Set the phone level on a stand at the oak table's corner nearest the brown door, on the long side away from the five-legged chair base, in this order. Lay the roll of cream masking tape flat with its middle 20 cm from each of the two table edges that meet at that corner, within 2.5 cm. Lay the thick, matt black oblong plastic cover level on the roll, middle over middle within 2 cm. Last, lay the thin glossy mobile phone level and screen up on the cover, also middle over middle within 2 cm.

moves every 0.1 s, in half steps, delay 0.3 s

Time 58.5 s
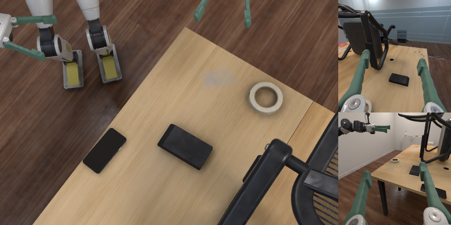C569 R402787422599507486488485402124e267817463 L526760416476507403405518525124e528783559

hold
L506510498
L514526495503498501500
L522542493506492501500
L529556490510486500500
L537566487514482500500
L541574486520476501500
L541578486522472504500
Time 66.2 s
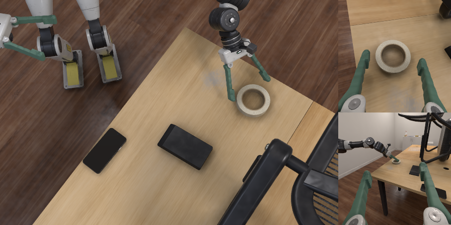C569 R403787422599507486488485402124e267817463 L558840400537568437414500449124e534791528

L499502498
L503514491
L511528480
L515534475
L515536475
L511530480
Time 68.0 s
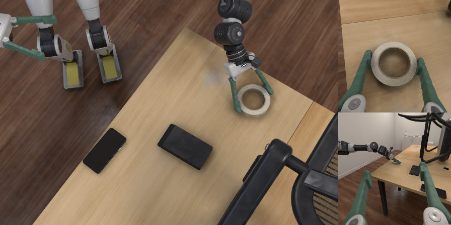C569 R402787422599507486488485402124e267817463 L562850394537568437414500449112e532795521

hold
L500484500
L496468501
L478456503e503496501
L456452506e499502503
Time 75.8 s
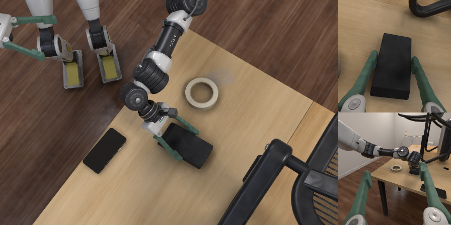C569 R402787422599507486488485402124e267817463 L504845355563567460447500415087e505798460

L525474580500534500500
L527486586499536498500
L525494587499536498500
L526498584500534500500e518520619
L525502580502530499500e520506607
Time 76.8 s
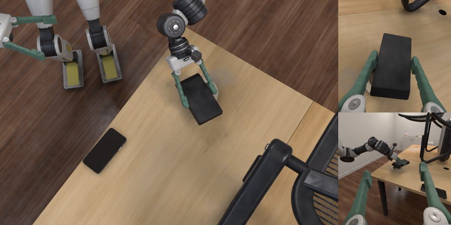C569 R402787422599507487488485402124e267817463 L516834394532567433410500457087e523805518

L502518506
hold
hold
L500500500
hold
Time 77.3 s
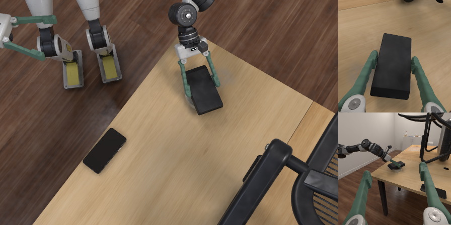C569 R403787422599507486488485402124e267817462 L518839400526567431406500465087e526801528

L500512500
L500522500
L500524500
L500518500
L500510500
hold
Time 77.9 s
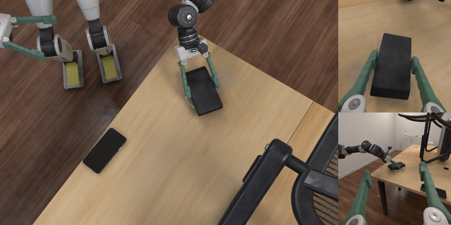C569 R402787422599507486488485402124e267817462 L518842400526567431407500465087e525802529

hold
L500500500
hold
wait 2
L500500500500500500525
hold
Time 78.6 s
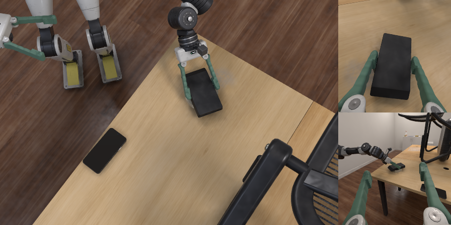C569 R402787422599507486488485402124e267817462 L518844400526567430406500465087e525802529

hold
hold
hold
hold
hold
hold
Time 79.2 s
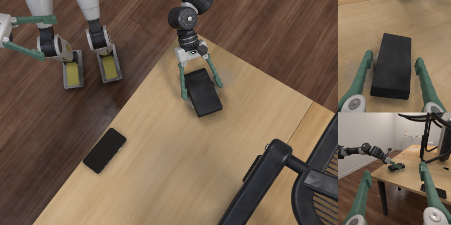C569 R402787422599507486488485402124e267817462 L518844400526567430406500465112e525802529

L497484507500500500485
L492466510
L478450507500502500500
L461444500500504500500
L440458483502512499500
L422476464503522501500
L413492450501530502500e484520434
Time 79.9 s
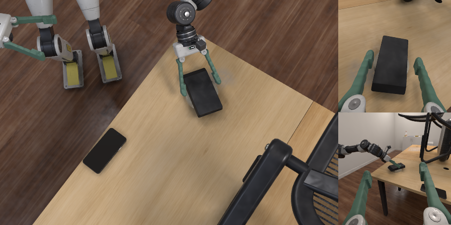C569 R402787422599507486488485402124e267817463 L513834402525566430406500466097e527800526

L413504448501536502500e477522445
L413508448501538502500e478520447
L413506448500538500500e479514444
L415506449500538500500e478512443
L415506449501538502500e474510440
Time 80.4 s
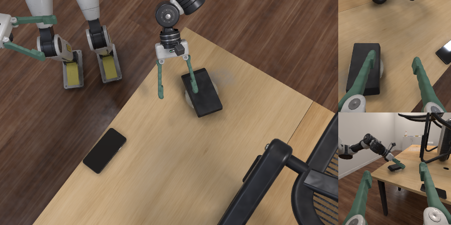C569 R402787422599507486487485402124e267817462 L490831389505567426400500493097e523805509

L415508449501536502500
L416508448500536500500
L416508448500538500500
L417506450500536500500
L420508453500534500500
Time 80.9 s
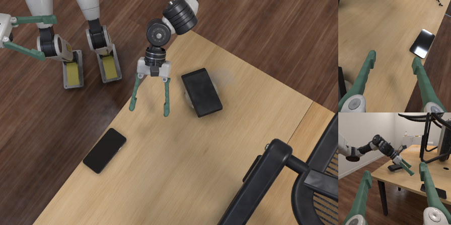C569 R403787422599507486488485402124e267817463 L469833376482568429403500525097e516807491

L425512457501532502500
L436514464501526502500e464498447
L447516468500518500500
L459518475500512500500
L470516481
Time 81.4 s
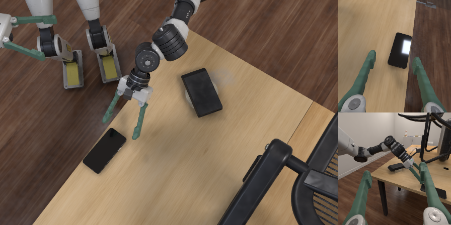C569 R402787422599507486487485402124e267817463 L447836363460568439416500555097e507806473

L484510491
hold
hold
hold
L497518488
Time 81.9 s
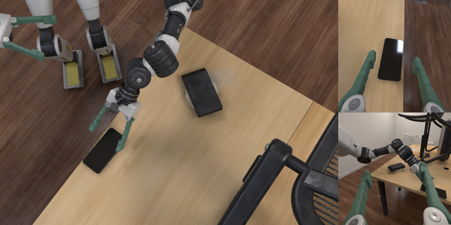C569 R402787422599507486488485402124e267817463 L438840358456568442420500561097e502806468

L493536476
L489542473
L486538476
L486528483
L491518487
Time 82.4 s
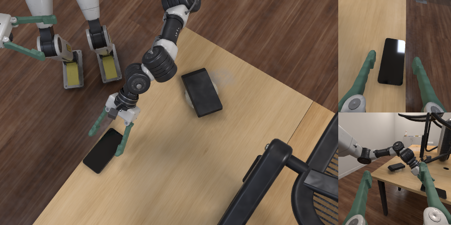C569 R403787422599507486488485402124e267817463 L436847353455568442421499561097e499807467

L495510493
hold
hold
hold
L500500500500500500462
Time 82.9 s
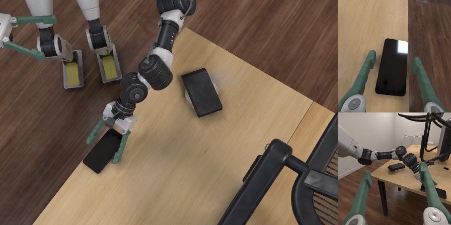C569 R402787422599507486488485402124e267817463 L435851351456568442420500561097e496808465

hold
hold
hold
hold
hold
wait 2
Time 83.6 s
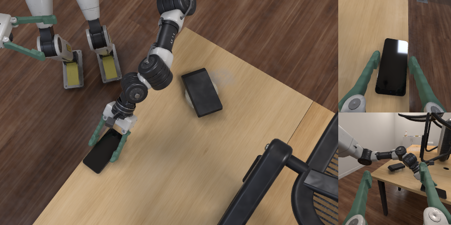C569 R402787422599507486488485402124e267817463 L435851351456568442420500561073e496808465

hold
hold
L500486500
L502468503
L516454509500498500500e511496502
L530452519500496500500
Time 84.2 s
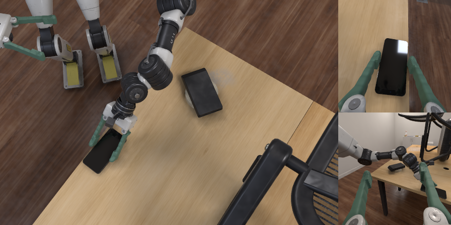C569 R402787422599507486488485402124e267817463 L435850351456568442420500561072e496807465

L552458530500486500500
L571466541500478500500
L582476548500472500500
L584484549500468500500
L587488550500468500500e536508570
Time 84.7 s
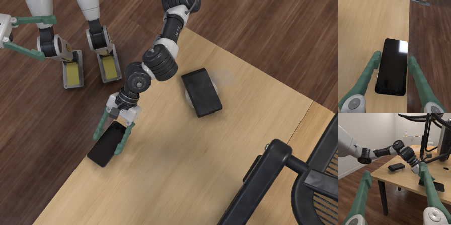C569 R402787421599507486488485402124e267817462 L446838358462568437414500552072e504807471

L588488551500468500500
L588488551500466500500
L588488551500466500500
L588488551500466500500
L588488551500466500500e527488554
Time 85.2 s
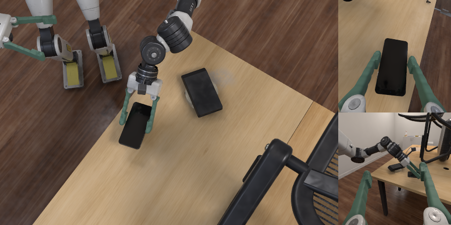C569 R402787422599507487488485402124e267817463 L467835370481568429404500526072e515808490

L588488551502466499500e525488551
L588488551502466499500e527482547
L587488550500468500500e528478544
L583490547500468500500
L576492545500472500500
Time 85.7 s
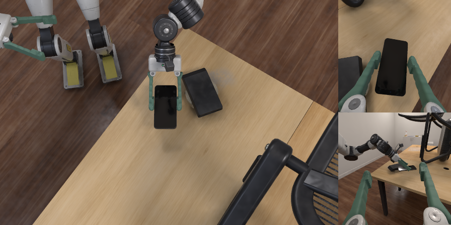C569 R402787422599507487488485402124e267817463 L494831386506568427400500491072e523804506

L569496540502476499500
L557504534502482499500
L545512527502488499500
L531518517500492500500
L514524510
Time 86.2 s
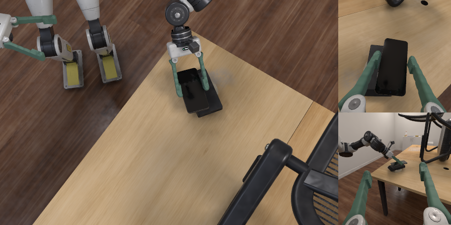C569 R402787422599507486488485402124e267817462 L514829398523568431405500468072e530798517

L504514502
L500504500499500498500
hold
hold
L500498500
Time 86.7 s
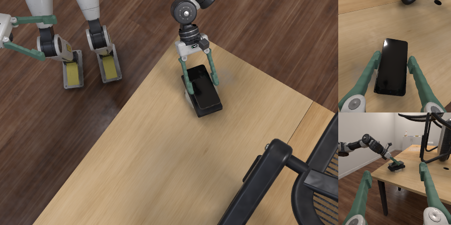C569 R403787422599507486488485402124e267817462 L518833400526568431406500465072e529798523

hold
L500504500e493508505
L498518501
L498524501
L500520500
L500512500
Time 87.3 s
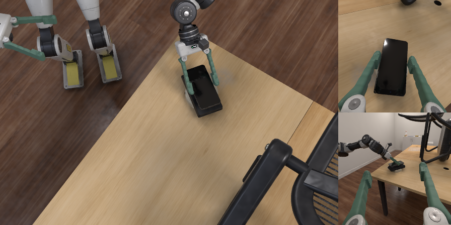C569 R402787422599507486488485402124e267817462 L518835400526568431406500465072e528799524

hold
hold
hold
L500502500500500500524
hold
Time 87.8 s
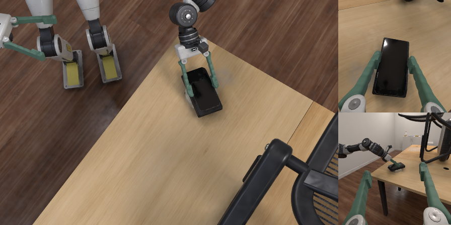C569 R402787422599507486488485402124e267817462 L518838400526568431406500465072e527800526

hold
hold
hold
hold
hold
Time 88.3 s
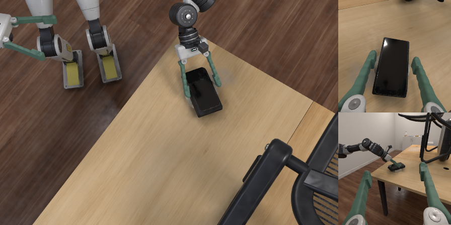C569 R402787422599507486488485402124e267817462 L518839400526568431406500465096e527800526

hold
L497482507
L493462515
L495446525500502500500
L500438536500504500500
L507436549501510502500e548428518
L510440556503516501500e546422546
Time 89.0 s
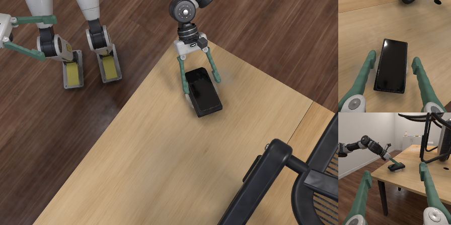C569 R402787422599507486488485402124e267817462 L517831403525568431406500465096e530797525

L512450557502518499500e527436564
L513462551502516499500e506462566
L514472541503512501500
L513480533501508502500
L508490519500504500500
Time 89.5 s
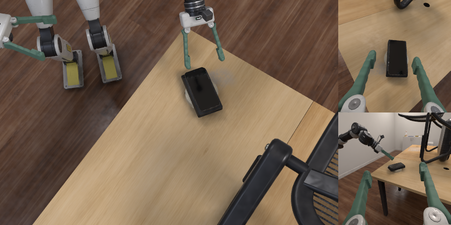C569 R402787422599507486488485402124e267817462 L520816419515568428402500479096e538781538

hold
hold
hold
hold
hold
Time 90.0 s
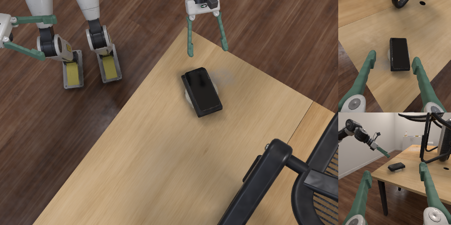C569 R403787422599507486488485402124e267817462 L521814422513568428402500482096e536781544

hold
hold
hold
hold
hold
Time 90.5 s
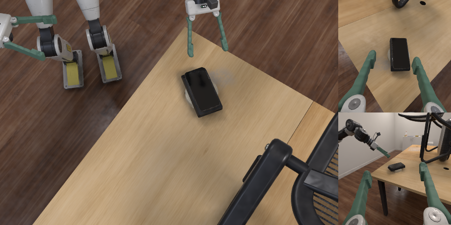C569 R403787422599507486488485402124e267817462 L521814422513568428402500482096e537780544

hold
hold
hold
hold
hold
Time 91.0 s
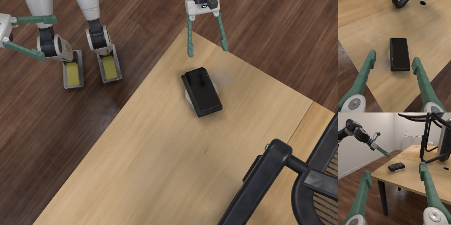C569 R403787422599507486488485402124e267817462 L521814422513568428402500482096e537780544

done
